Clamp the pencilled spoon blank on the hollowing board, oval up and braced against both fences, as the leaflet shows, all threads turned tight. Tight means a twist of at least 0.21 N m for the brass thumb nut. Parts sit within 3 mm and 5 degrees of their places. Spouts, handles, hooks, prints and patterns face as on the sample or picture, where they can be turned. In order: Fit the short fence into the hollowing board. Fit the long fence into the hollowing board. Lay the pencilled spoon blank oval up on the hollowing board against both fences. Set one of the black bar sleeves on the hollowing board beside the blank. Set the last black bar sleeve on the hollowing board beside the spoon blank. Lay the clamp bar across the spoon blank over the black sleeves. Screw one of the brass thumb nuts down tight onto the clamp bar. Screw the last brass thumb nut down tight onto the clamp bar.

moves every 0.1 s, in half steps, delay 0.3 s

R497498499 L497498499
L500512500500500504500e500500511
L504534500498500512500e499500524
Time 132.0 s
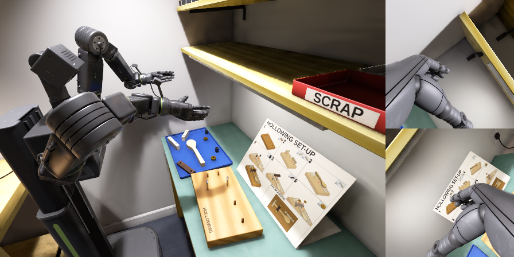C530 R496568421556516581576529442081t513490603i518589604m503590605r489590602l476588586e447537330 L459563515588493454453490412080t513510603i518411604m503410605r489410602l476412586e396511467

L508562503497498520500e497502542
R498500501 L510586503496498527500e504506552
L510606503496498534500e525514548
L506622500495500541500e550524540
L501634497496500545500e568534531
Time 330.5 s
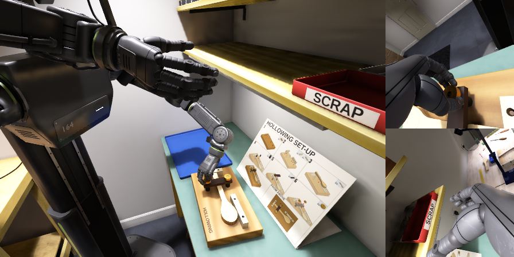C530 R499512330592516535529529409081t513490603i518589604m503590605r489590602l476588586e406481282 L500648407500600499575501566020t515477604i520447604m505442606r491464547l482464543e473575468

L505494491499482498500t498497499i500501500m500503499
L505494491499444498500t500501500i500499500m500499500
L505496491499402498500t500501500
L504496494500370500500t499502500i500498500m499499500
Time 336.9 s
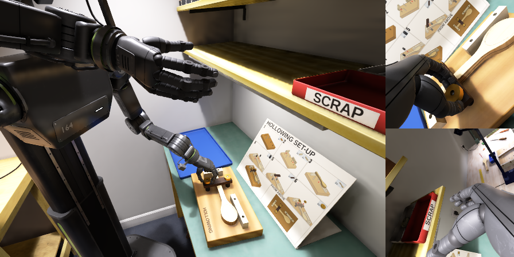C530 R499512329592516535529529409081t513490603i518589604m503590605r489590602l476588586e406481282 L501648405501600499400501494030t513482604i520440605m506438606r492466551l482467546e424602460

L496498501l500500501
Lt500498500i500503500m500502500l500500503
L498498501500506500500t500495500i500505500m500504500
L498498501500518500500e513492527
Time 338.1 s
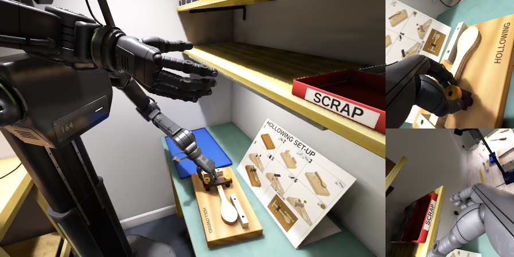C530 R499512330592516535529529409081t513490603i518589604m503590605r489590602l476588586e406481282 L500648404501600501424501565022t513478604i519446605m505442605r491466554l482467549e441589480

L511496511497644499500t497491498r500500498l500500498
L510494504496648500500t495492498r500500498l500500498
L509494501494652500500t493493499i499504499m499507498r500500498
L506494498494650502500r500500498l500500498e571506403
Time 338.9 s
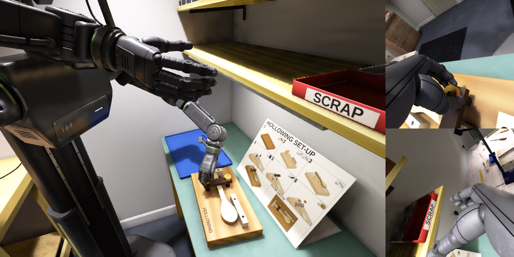C530 R499512330592516535529529409081t513490603i518589604m503590605r489590602l476588586e406481282 L500649406501600499565500576020t516477605i520446605m505442605r492466549l482466544e471575471

hold
hold
L499498498t494491497m501506498r500499499l500499500
hold
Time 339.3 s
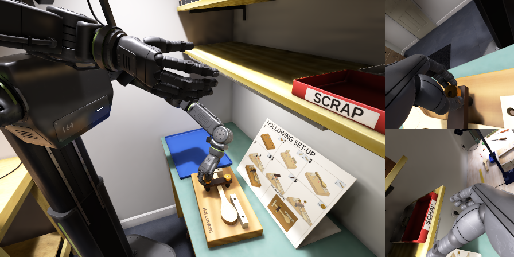C530 R499512330592516535529529409081t513490603i518589604m503590605r489590602l476588586e406481282 L500648406500600498575501567020t515477605i520446605m505442605r492465548l482466543e473575469

hold
L499498498
Lt496492498m500505498
L500496496500496500500t498496499i500502499m500502499
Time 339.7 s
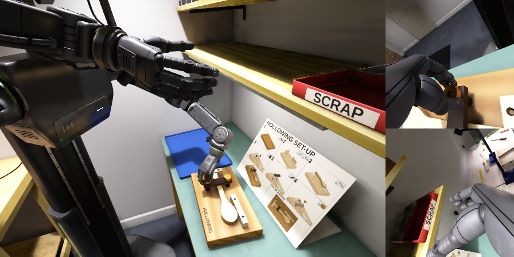C530 R499512330592516535529529409081t513490603i518589604m503590605r489590602l476588586e406481282 L500649406500600498575501566020t514477604i520446605m506442605r492464547l482465543e473575469

L502494493500490500500t501500500i500499500m499500500
L503494492500456500500t501501500i500498500m500499500
L502496493500414500500t500502500i500498500m500498500
L501498497500378500500t499502500i500498500m500497500
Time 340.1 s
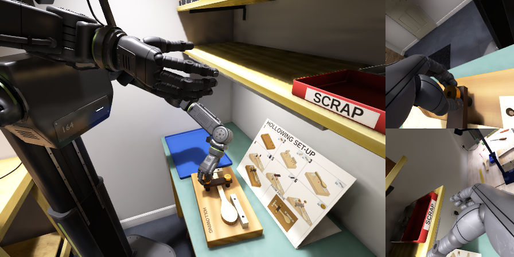C530 R499512330592516535529529409081t513490603i518589604m503590605r489590602l476588586e406481282 L500649406500600498574501567021t513478604i520446605m506442605r492464547l482465543e473575469

L498498501500358500500t499503500i499498500m500496500
L496498501498352501500i499498500m500498500e436492573
L495496498496350500500e411526552
L495494493493350498500e382566523
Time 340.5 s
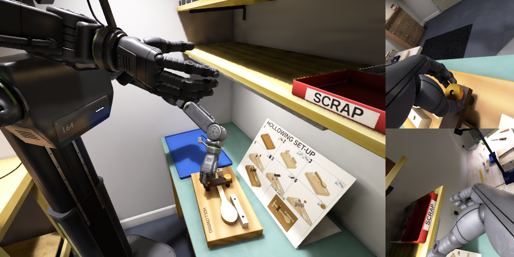C530 R499512329592516535529529409081t513490603i518589604m503590605r489590602l476588586e406481282 L501649406501600501528499596028t513481605i520442605m506438605r492464547l482465543e466574479

L497494493494348496500e357600486
L502494499496344495500m500501500r500500501l500500501e342616444
L505494507499342496500i500499500r500501503l501502502
L504496511499340496500l501502505
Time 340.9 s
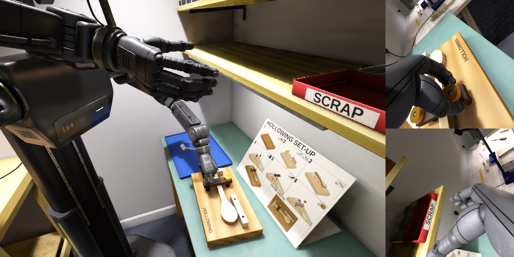C530 R499512330592516535529529409081t513490603i518589604m503590605r489590602l476588586e406482282 L500649405499600500451499587031t513482605i519440605m506437605r492464547l482465543e450582484

L501498513501340497500r500501505l500501503
L497498510502372499500t499500500l500500502
Ll500500501
L495500504504462499500i500499500r500500502l500500501
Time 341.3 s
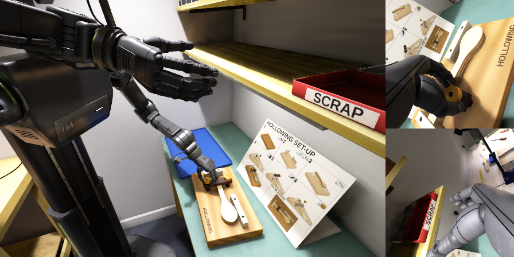C530 R499512330592516535529529409081t513490603i518589604m503590605r489590602l476588586e406481282 L501648405500600498405501532031t513483605i519440605m506438605r492465550l482467546e433595473

Ll500500501
Lr500500502l500500501
Ll501500502
Lt500498500m499502500
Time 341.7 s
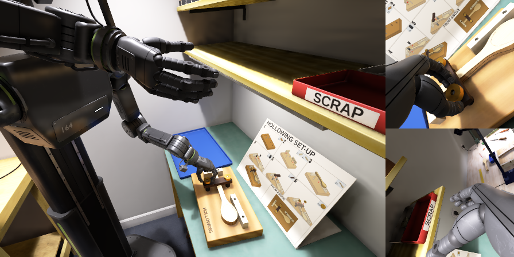C530 R499513329592516535529530409081t513490603i518589604m503590605r489590602l476588586e406481282 L501648405501600499401501488031t512483605i519439605m506438605r492466553l482467548e421603456

L497500499500504500500t500494500i500504500m499505500
L497500499500510500500m500505500
L498500501500544500500t500495500i500504500m500505500e527484558
L499500503500586500500t500499499i501500500m500502499
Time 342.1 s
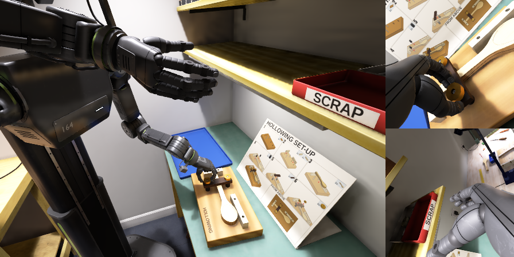C530 R499512329592516535529529409081t513490603i518589604m503590605r489590602l476588586e406481282 L501648406501600500401501487029t512481605i519439605m505440605r492466555l482467550e421604455

L499500503500624500500t501494498i500502499m500504498
L499498503500644500500t500489497i500504499m500505498r500500498l500500498
L499498503500650500500t500487497i499505499m500506498
L500496504498652501500t499488497r500500498
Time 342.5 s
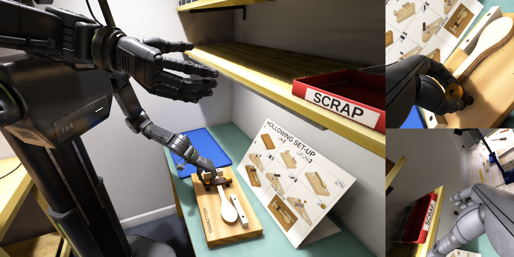C530 R499512329592516535529529409081t513490603i518589604m503590605r489590602l476588586e406482282 L501648405501600500403501523024t514479604i520441605m505442605r492466555l483467550e427599467

L500498506500650500500i500502500r500500498l500500498
L504498511500648500500r500500498
L506496509499648498500t501488497i501500500r500500498l500500498
L506494504497650499500
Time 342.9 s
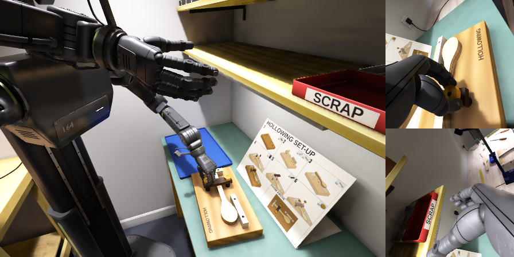C530 R499512330592516535529529409081t513490603i518589604m503590605r489590602l476588586e406482282 L500649405501600500443500582022t513478604i519445604m505442605r492466553l482467548e444586482

L504494499494654502500t498490497i499503499m500507498r500500498l500499498
L501494497494654502500
L499494496494622502500
L499494496496578501500r499500498l500499498
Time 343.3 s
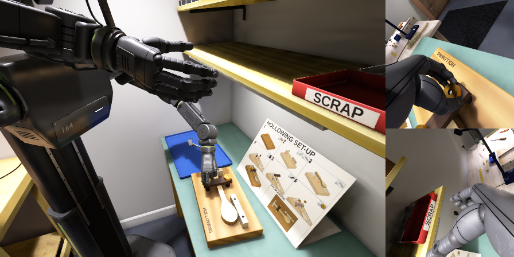C530 R499512329592516535529529409081t513490603i518589604m503590605r489590602l476588586e406482282 L500649406502600502520498598022t515476604i521443605m505441605r492466551l482467546e463575482

hold
hold
Lt496490498r500499499
hold
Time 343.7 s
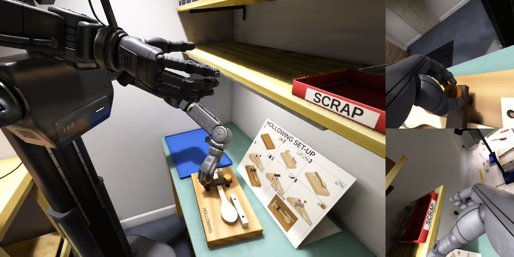C530 R500513330592516535529529409081t513490603i518589604m503590605r489590602l476588586e406482282 L501649406501600498572501569022t515477604i520443605m505442605r492466549l482465544e471576470

Lt496490498i500502500m500506498
L499496496500496500500t499495499i500501500m500503499e506494498
L499496496500488500500t501500500i500499500m500499500r500501500
L499496496500456500500t501501500
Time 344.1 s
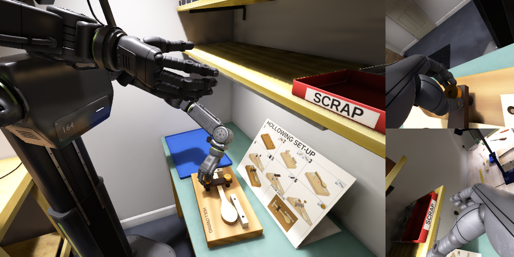C530 R499512330592516535529529409081t513490603i518589604m503590605r489590602l476588586e406481282 L501649406501600498575501566022t514478604i520444605m505442605r492465548l482465543e472576468

L499498496500414500500t500502500i500498500m500498500
L497498499500378500500t500502499i500497500m500497500
L497498503500358500500t500501499
L496498501498352501500
